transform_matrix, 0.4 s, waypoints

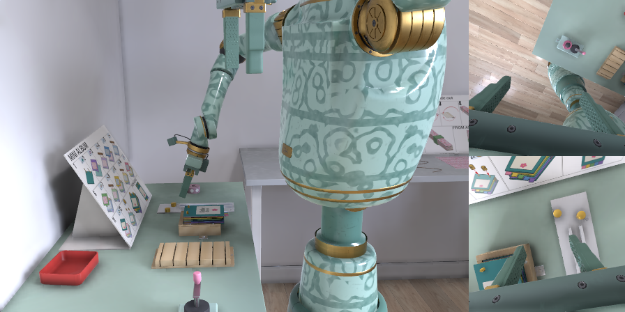R 331 -410 868, 33 -7 -94, -20 -98 0, 69. L 332 318 1291, 0 0 -100, 0 -100 0, 110. Base. Camera 495 935 1321, -23 -94 -25, -97 24 -1
right matrix: 0.921 -0.204 0.333 0.331 -0.192 -0.979 -0.069 -0.410 0.340 0.000 -0.940 0.868; gripper: 0.069
left matrix: 1.000 0.002 -0.002 0.332 0.002 -1.000 -0.001 0.318 -0.002 0.001 -1.000 1.291; gripper: 0.110
base: 0.000 0.000 0.000

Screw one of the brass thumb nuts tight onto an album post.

right matrix: 0.978 -0.207 0.006 0.371 -0.207 -0.978 0.003 -0.449 0.005 -0.004 -1.000 0.831; gripper: 0.026
left matrix: 1.000 0.002 -0.002 0.332 0.002 -1.000 -0.001 0.318 -0.002 0.001 -1.000 1.292
